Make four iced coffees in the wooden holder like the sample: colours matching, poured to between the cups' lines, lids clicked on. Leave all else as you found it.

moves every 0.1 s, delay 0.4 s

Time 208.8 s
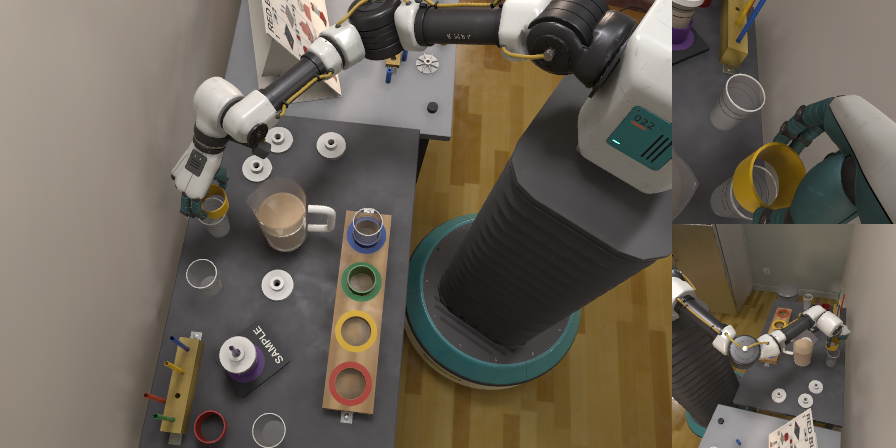C569 R437772366500600500444500417053t515511625i524579625m507578626r489542556l478542551e519721431

R537511451500496500500
R543512458500494500500
R549511463500492500500
R553511469499491500500
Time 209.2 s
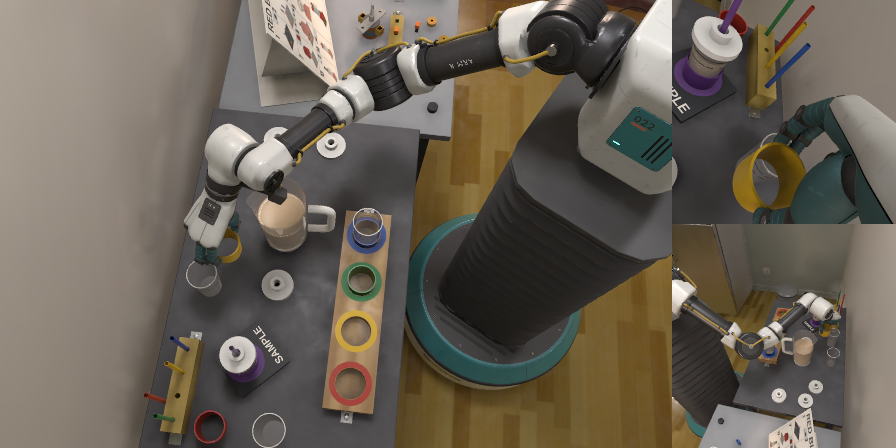C569 R446774344500600500448500414053t515511625i524579625m507578626r489542556l478542551e521735413

R556511474499489500500
R558512478500488500500
R560511482500487500500
R560512483500486500500
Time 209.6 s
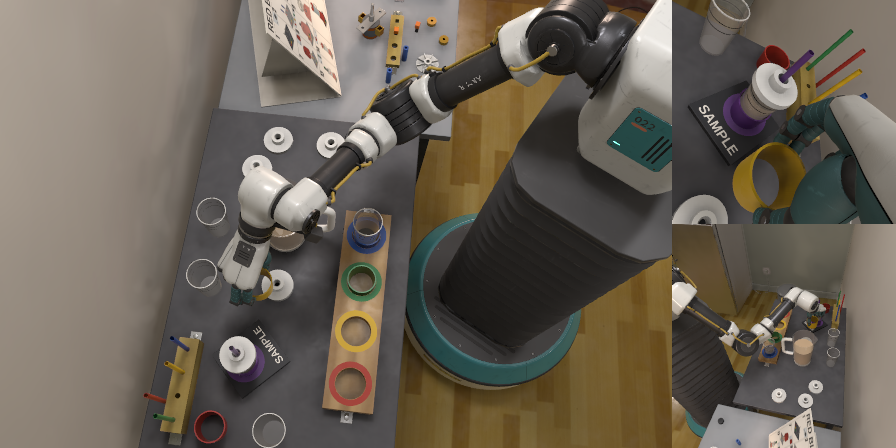C569 R463779327500600500456500410053t515511625i524579625m507578626r489542556l478542551e530745401

R559514484500486499500
R555517484500487499500
R548520485500488500500
R537519487500490500500
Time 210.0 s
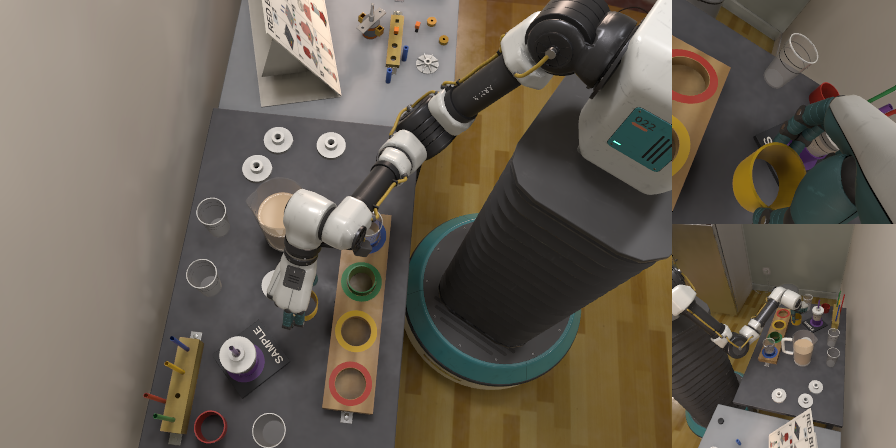C569 R485784319499600500471499404053t515511625i524579625m507578626r489542556l478542551e542754398

R522515490500493500500
R510510495
hold
hold
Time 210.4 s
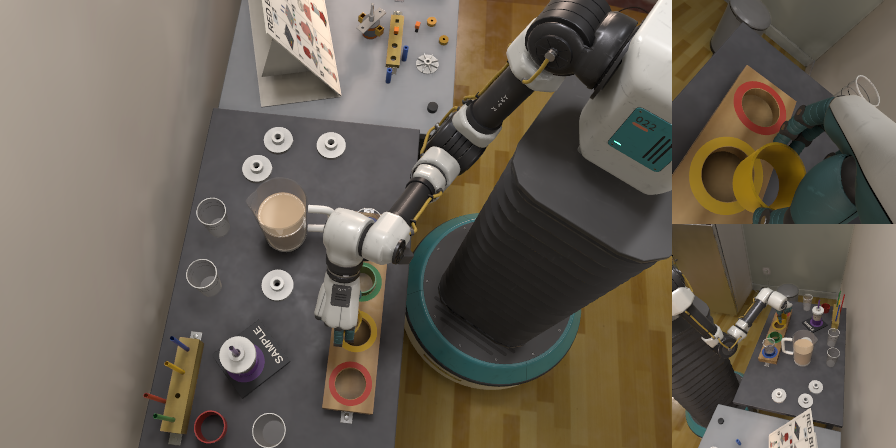C569 R505791313499600500488500401053t515511625i524579625m507578626r489542556l478542551e558761394

hold
hold
hold
hold
